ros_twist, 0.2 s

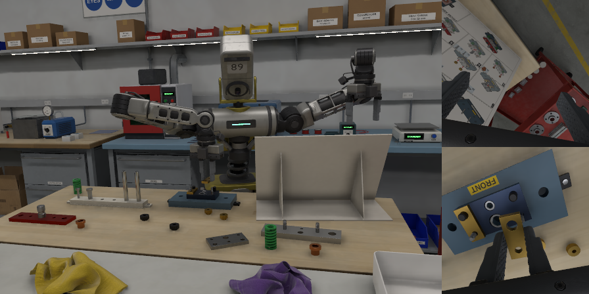R 294 -151 105, 1 0 -100, 47 89 0, 23. L 335 395 294, 0 0 -100, -33 95 0, 110. Base. Camera 1604 -216 467, -98 9 -19, 9 99 -4

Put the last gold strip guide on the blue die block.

right_twist: {linear: {x: -0.050, y: 0.068, z: -0.020}, angular: {x: -0.01, y: -0.01, z: 0.46}}
right_gripper: {position: 0.000}
left_twist: {linear: {x: 0.000, y: 0.000, z: 0.000}, angular: {x: 0.00, y: 0.00, z: 0.00}}
left_gripper: {position: 0.110}
cmd_vel: {linear: {x: 0.000, y: 0.000}, angular: {z: 0.00}}
